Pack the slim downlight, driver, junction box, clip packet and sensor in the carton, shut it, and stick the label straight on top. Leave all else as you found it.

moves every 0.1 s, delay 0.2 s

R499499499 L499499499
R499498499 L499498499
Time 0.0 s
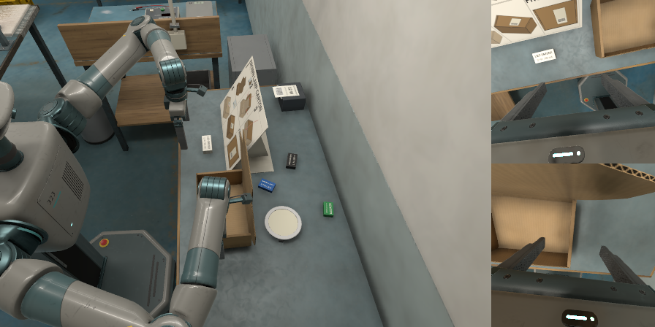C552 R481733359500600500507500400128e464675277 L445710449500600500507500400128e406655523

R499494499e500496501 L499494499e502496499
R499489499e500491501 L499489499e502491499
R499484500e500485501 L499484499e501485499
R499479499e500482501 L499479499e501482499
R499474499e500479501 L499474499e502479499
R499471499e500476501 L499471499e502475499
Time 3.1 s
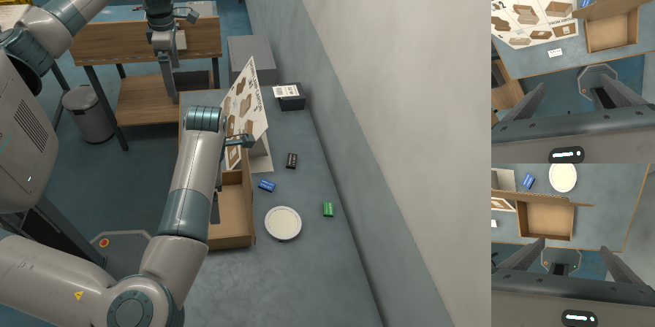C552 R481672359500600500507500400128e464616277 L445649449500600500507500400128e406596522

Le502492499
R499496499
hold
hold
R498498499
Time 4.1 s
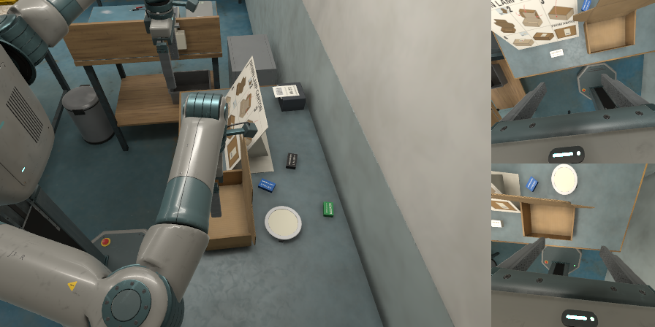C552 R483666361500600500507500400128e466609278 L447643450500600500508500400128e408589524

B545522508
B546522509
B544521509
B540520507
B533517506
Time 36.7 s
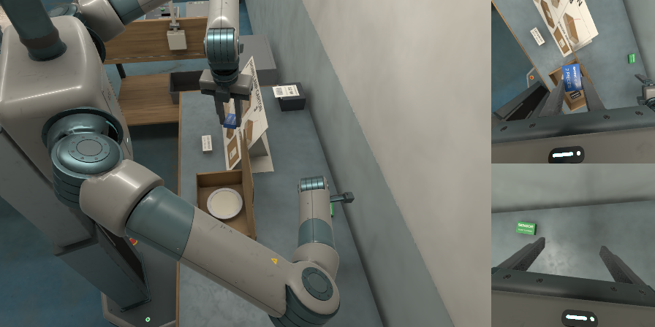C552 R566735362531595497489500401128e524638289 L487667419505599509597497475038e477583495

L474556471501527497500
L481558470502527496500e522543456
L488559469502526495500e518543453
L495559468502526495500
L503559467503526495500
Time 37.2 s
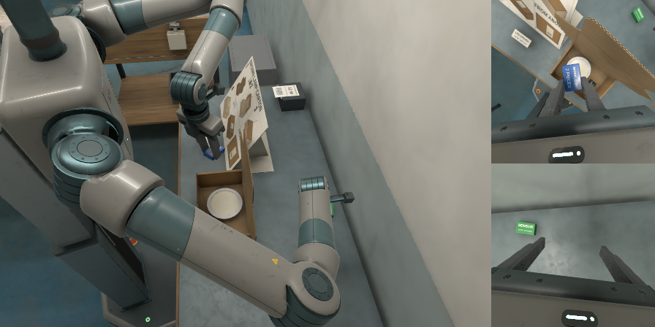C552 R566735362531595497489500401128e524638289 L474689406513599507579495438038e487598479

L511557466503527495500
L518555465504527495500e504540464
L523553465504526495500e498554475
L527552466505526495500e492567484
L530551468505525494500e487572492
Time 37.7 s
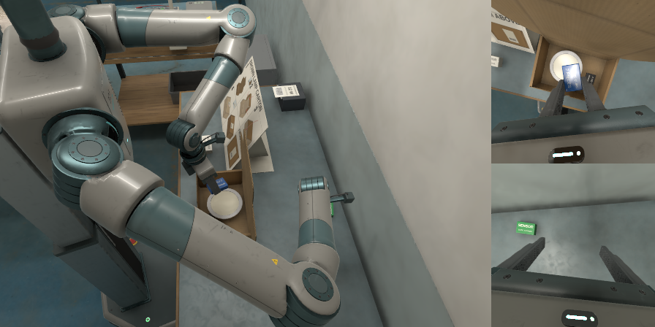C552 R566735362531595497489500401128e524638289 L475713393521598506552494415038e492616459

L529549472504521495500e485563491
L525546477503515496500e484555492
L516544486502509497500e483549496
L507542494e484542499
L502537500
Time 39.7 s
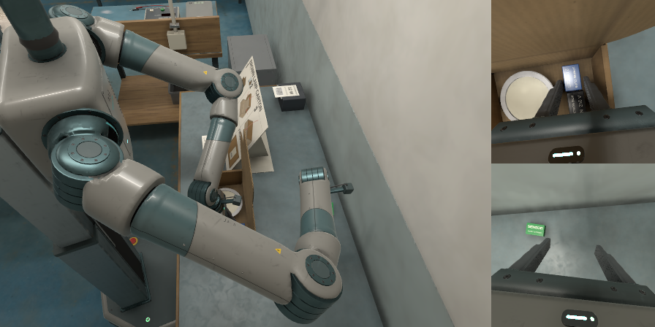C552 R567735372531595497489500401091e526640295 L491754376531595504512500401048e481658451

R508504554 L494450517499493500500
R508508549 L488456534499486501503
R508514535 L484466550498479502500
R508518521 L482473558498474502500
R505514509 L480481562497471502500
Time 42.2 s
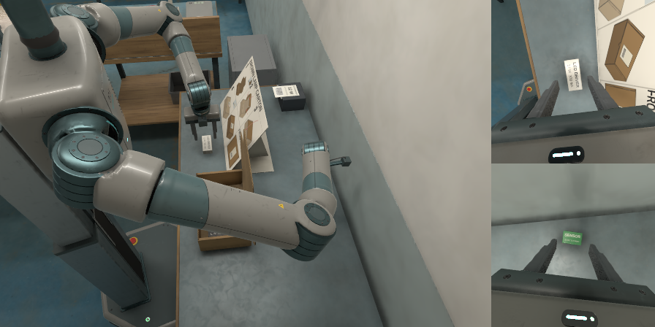C552 R573742398531595496488500401075e531647325 L458743474498599513599500515066e423649537

hold
hold
hold
hold
R500499498 L500499498
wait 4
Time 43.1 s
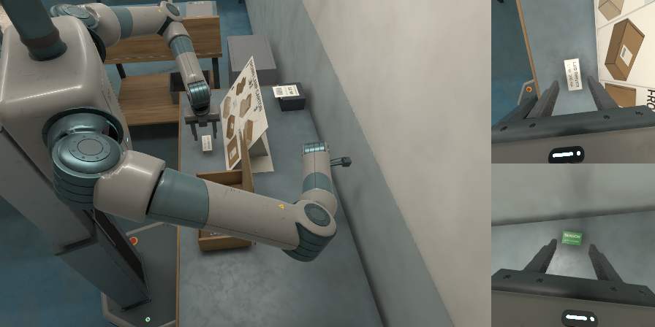C552 R573742398531595496488500401075e531647324 L458743474498599514599500515066e423650537

L500514502500501500500
L501529504
L500535506e500512494
L500531505500500500500
L499523503
L499516501
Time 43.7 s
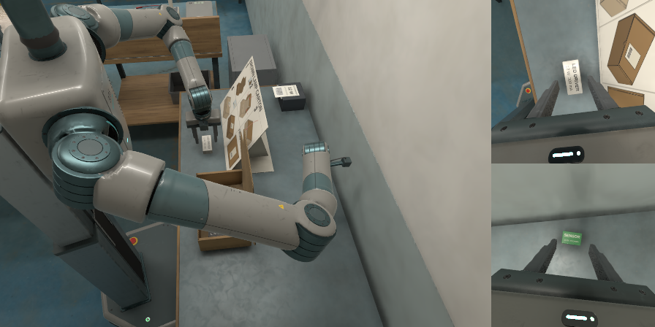C552 R573742398531595496488500401075e531647324 L459749475498599514599500514066e423653535

L499510501
L499505500500500500464
hold
hold
hold
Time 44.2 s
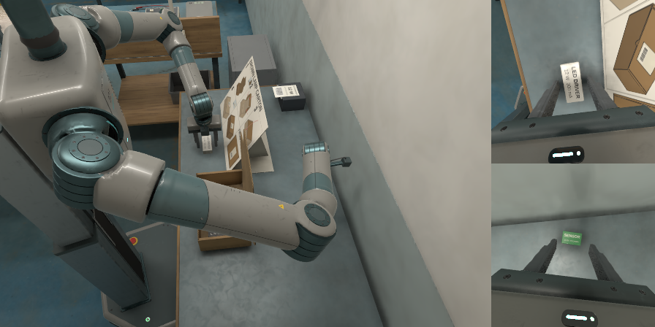C552 R573742398531595496488500401075e531647324 L459757476498599514599500514064e423655534

hold
L500494500
L500487500
L500475500
L499466498500501500500
L502459488500508500500
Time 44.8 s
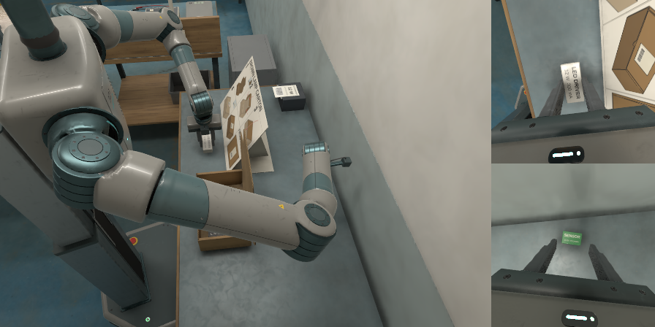C552 R573743398531595496488500401075e531647324 L459755476498599514599500514039e423655535

L505457477500517500500
L508461464500526500500
L510467456500532500500e546489480
L511473451501535500500
L511476449501537500500
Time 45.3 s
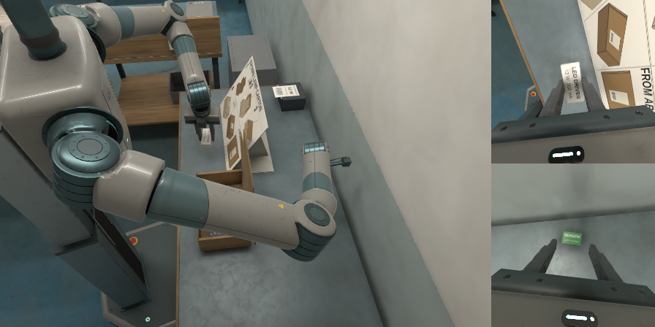C552 R573742398531595496488500401075e531647324 L460740470501599513600500498039e428649535

L511480446500538501500
L511483445500538501500
L512486444500537500500
L511488444500537500500
L511492444499537500500
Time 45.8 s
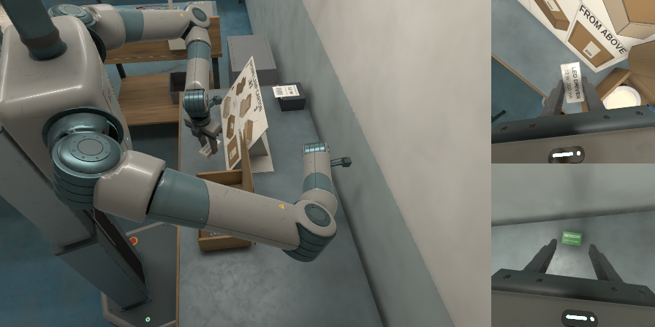C552 R573743398531595496488500401075e531647324 L467730446508599511581500441039e450646522

L511496443499537500500e541490454
L512502444499537500500
L511509445499536500500
L509517451499530500500
L507524459499523499500
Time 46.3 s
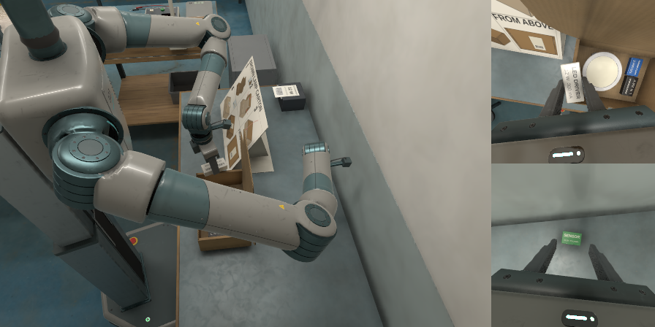C552 R573743398531595496488500401075e531647324 L472728422512599505538500407039e470643502

L504532474499513499500
L502537487
L499536497
L499531500
L498524501
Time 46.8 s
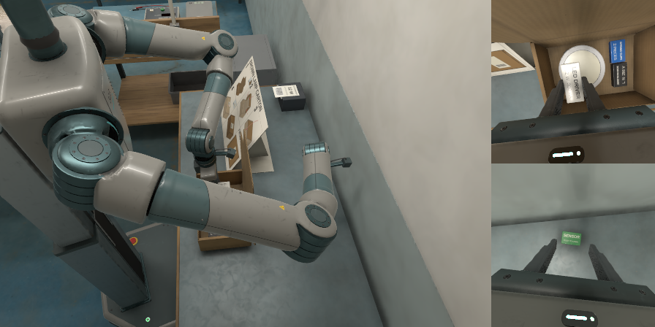C552 R573743398531595496488500401075e531647324 L476741408513599502512500401039e476648487

L499517500
L499511500
L499506500
L498503500
hold
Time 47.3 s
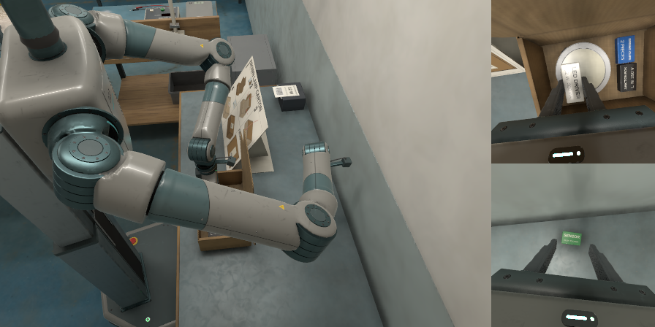C552 R573743398531595496488500401075e531647324 L476750408514599501513500401039e473655486

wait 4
L499499501
hold
hold
R503513502 L498499501501501500510
R507527503500499500500 L498497501501501500509
R509534502 L499489501
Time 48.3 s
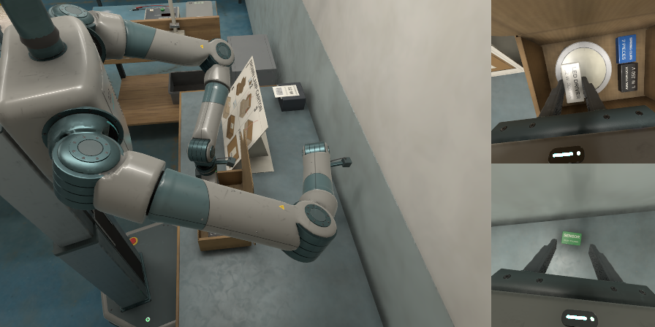C552 R573743398531595496488500401075e531647324 L475751408514599501513499401039e473655486

R508530501 L499477501
R507521500 L499462500
R503515500 L499452501500499500500
R502509500 L500449505500494500500
R501505499501500499471 L500451512500488500500
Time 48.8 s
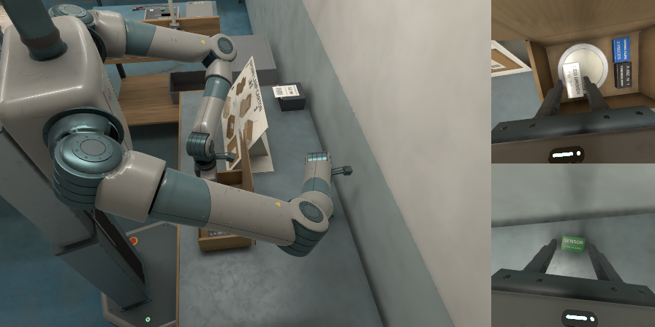C552 R577755398530595496489500401075e528653329 L475742409514599502512500401048e475651487

L502452519500478500500
R499499500 L503452525500470500500
R499493500500500500500 L504451530500465500500
R499486500 L504452533500463500500e492474528
R499475500 L505453536501463500500
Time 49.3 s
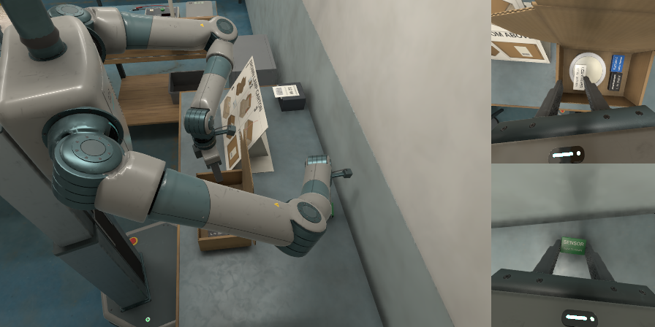C552 R578757398531595497489501401055e528655330 L476721415513599505538500408048e476640493

R498466499 L507455538501462500500
R497460495 L509458540501462500500
R495458489 L512462543501462500500
R492455480 L515467545500463500500
R489452471 L519472547500463500500
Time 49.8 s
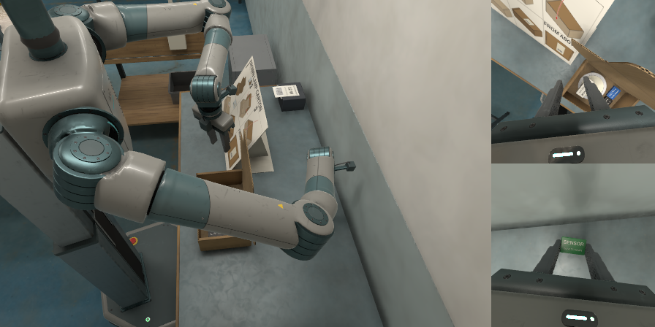C552 R578747398531595497489501401055e530649326 L479703429509599511578500438048e472629506

R486451464 L523478547501463500500
R485452460 L526483547501463500500
R484455457 L529489547501463500500
R484457456 L530493546501463500500
R484458455 L529496542501467500500
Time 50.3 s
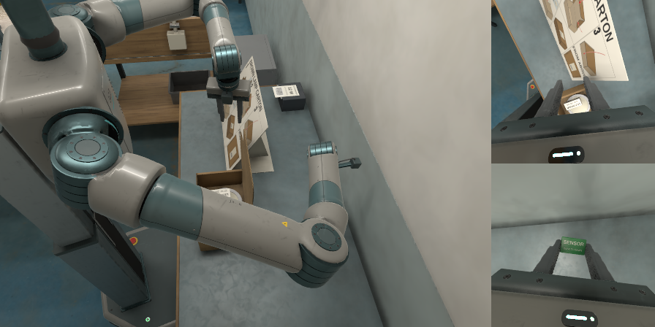C552 R573725384531595497489501401055e531638309 L489691451501599514600500495048e461621520

R484459457 L525498536501472499500e488495512
R486463461e488476463 L516499524500482499500
R488470467
R492480479
hold
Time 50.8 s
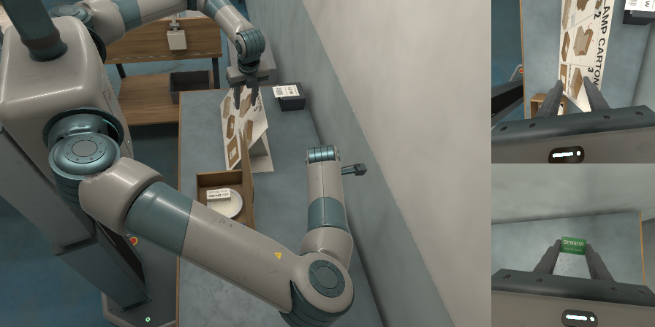C552 R567708366531595497489501401055e526627288 L499690467494599513593501536048e454619527

L500499500
hold
hold
L498499500
hold
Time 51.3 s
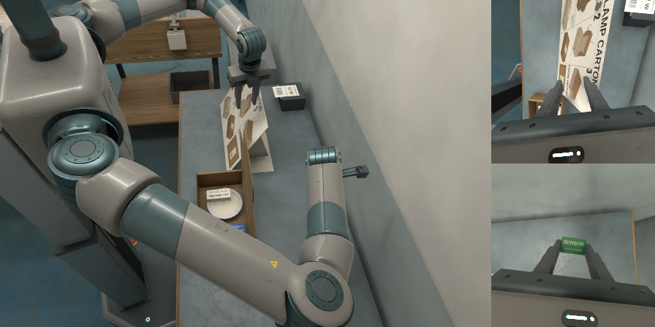C552 R566705362530595497489500401055e524623283 L500690467495599513593500537048e454619527

hold
L498499500
R498499501
hold
L498499500
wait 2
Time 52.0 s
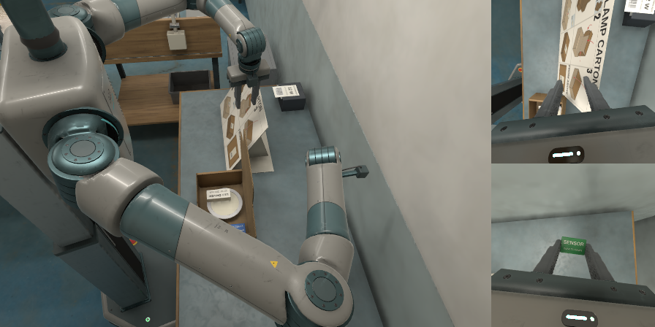C552 R566705362531595497489500401055e524624283 L500690467495599513593500537048e454619527

hold
B497500498
B488502493
B476504486
B463505479
B453506473
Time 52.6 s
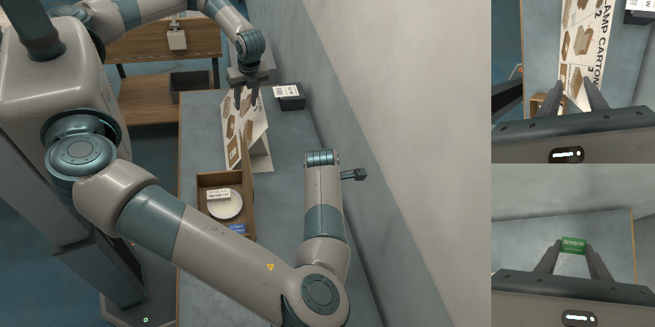C552 R563706359530595496487500401055e522623282 L499691465494599513594501535048e453619526

B445508468
B440510465
B438510464
B439509464
B443509466
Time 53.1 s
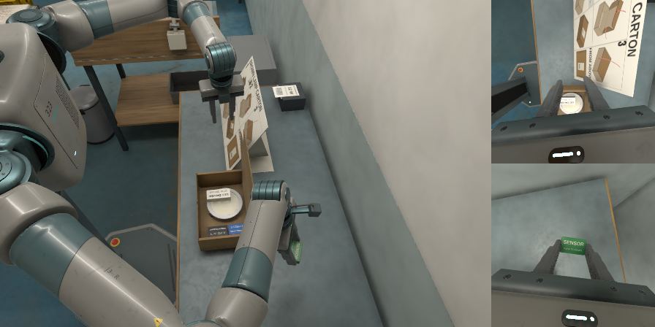C552 R534705336530595494477501403055e484623263 L480690448496599514597500526048e442619513

B449508470
B458506475
B469504481
B481503488
hold
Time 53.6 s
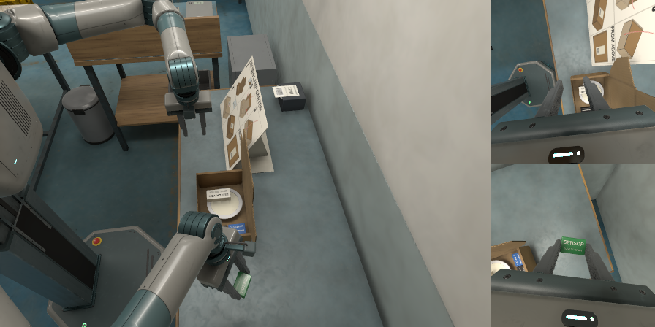C552 R496705313529595490465501406055e441624247 L457689430498599514599500513048e428619500

hold
hold
hold
hold
hold
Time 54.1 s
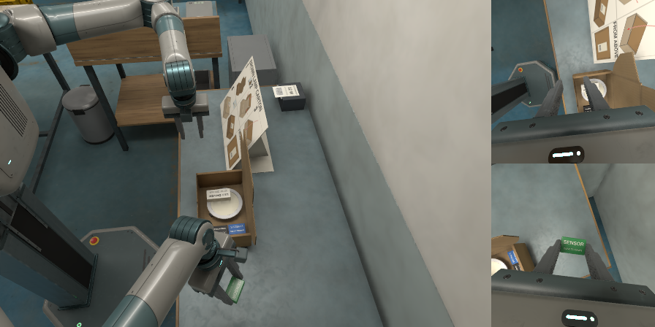C552 R494706311528595489464500407055e434624245 L457691429498599514599500512048e426619498

hold
hold
hold
hold
hold
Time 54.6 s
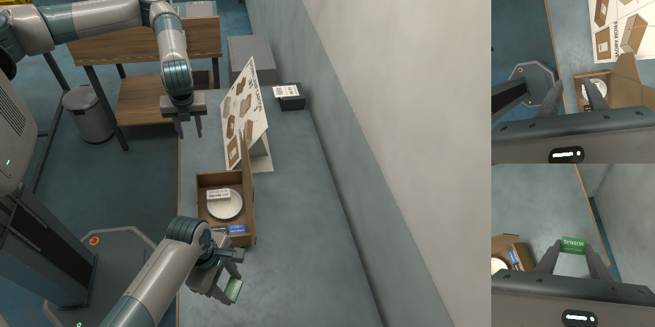C552 R493705311529595489464500407055e433624245 L455690429498599514599500512048e426619498

hold
R498499501 L498500501
R499503501e502505502 L499504501e500505499
R499510501e502512502 L499511501e501512499
R499518500e502520502 L499518500e501520499
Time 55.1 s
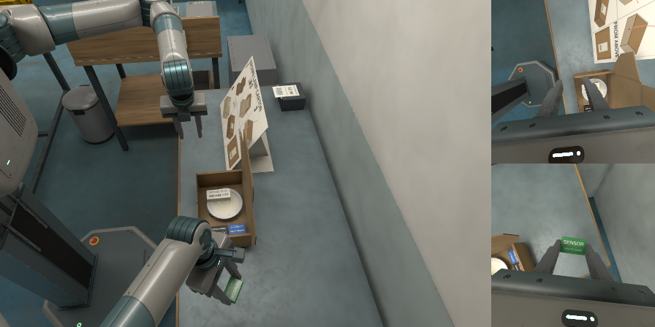C552 R493705311529595489464500407055e433624245 L455690429498599514599500512048e426619498

R499525500e501527502 L499525500e501527499
R499531500e501530502 L499531500e500530499
R499530501e502529503 L499530501e500530499
R499527501e502528502 L499528501e500528499
R499526501e502528502 L499527501e500528499
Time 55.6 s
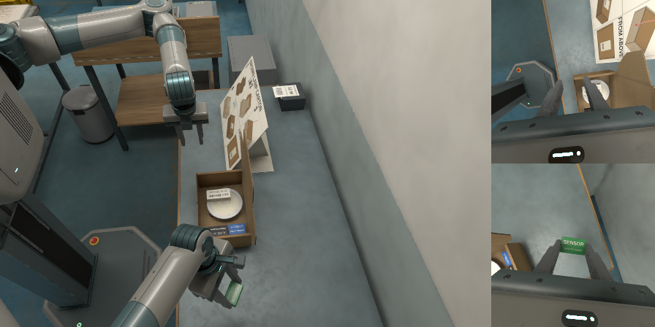C552 R493714310529595489464500407055e433632245 L455699429498599514599500512048e426627498

R498526500e501528502 L499526501e500528499
R499523500e501524502 L499523501e501524500
R499521500e502524502 L499522500e501524499
R499523501e502525502 L498523500e501525499
R498524501e501527502 L498525500e501527499
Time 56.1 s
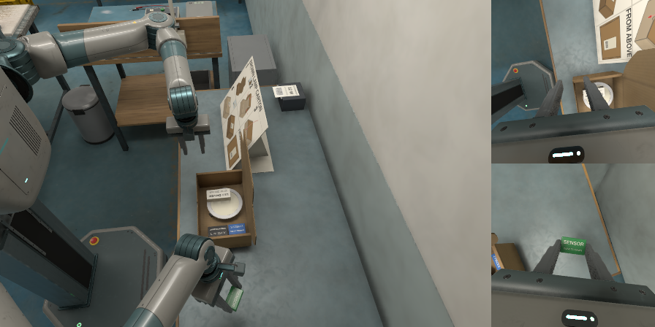C552 R493727311529595489464500407055e433643245 L456712429498599514599500512048e426639498

R499523501e501525502 L499523501e501525500
R499523500e501525502 L499524501e501525500
R499522500e501525501 L499523501e501525499
R499518500e501524501 L499519500e501523499
R499511501 L499511500e501516499
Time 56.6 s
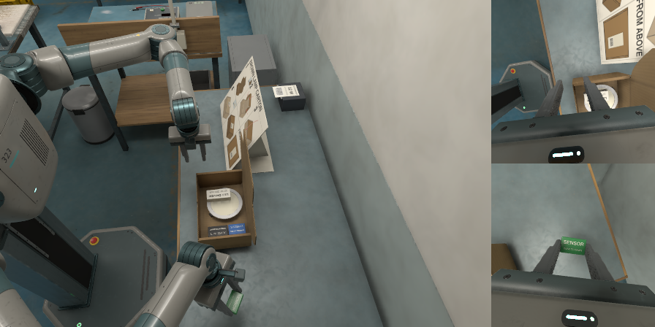C552 R493737311529595489464500407055e434654245 L455722429498599514599500512048e426649498

R499504501
hold
hold
hold
hold
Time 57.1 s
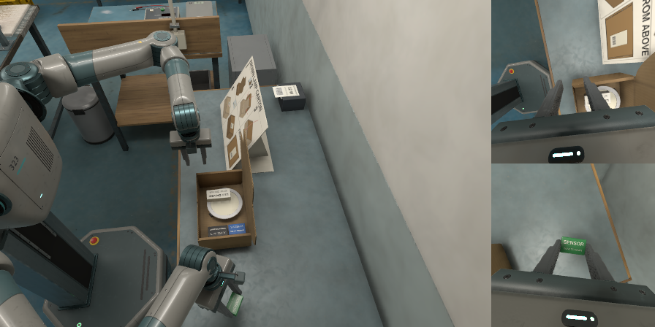C552 R493741311529595489464500407055e433660245 L456726429498599514599500512048e426655498

R497488512500504500500 L489498509
R494477526500508500500 L479495518
R491469543500515500500 L468492527
R487470554499520500500 L463491533
R486474562499524500500 L460491536
R484479565499525500500e541498566 L461490535
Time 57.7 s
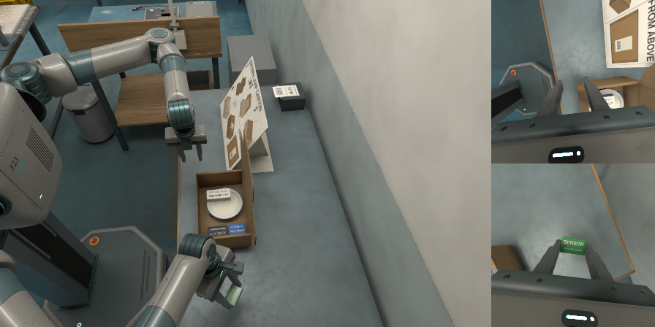C552 R492736317528595488456501410055e438659250 L450725433499599514599500512048e422655504

R483485566500526500500e537500569 L465490531
R482488566500526500500e533495571 L471491526
R481491566500526500500e530482574 L481495517
R481494567500526500500e526477577
R483498567500525500500e520479577
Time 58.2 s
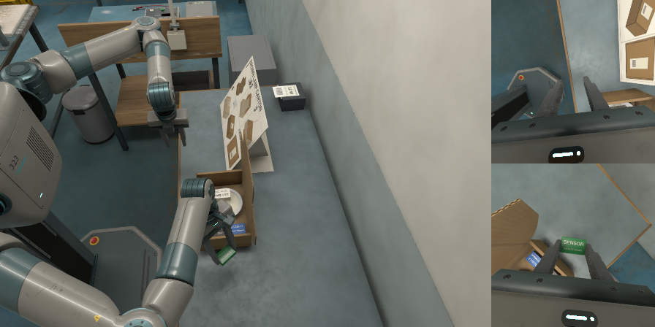C552 R485727345521595477426500432055e454658277 L435721447499599514599499512048e408652518

R486502567500526500500e514486577 L499499500
R490507567501526500500e508498576
R493513566501525499500e503509573
R496520560501521499500
R498527549501516499500
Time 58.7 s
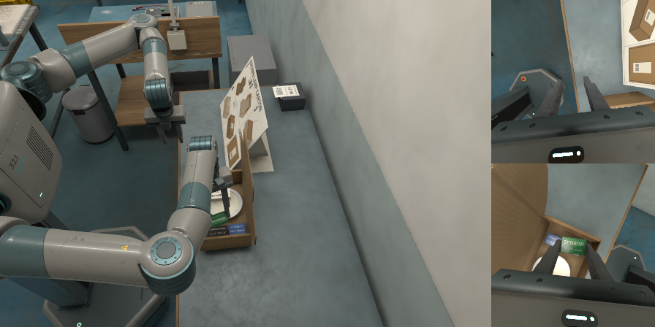C552 R479727371511595471408499462055e462651311 L433721449498599514599500512048e406652520

R499533531
R499538514501504499500
R499537502
R499532498
R499524498
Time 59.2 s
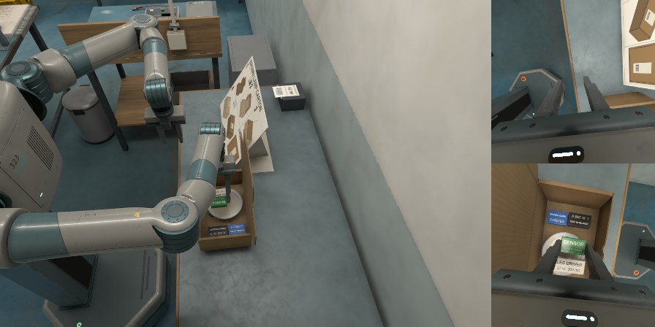C552 R477739394504595469401500487055e461659332 L432721449498599514599500512048e406652520

R500517499
R499511500
R499507499
hold
hold
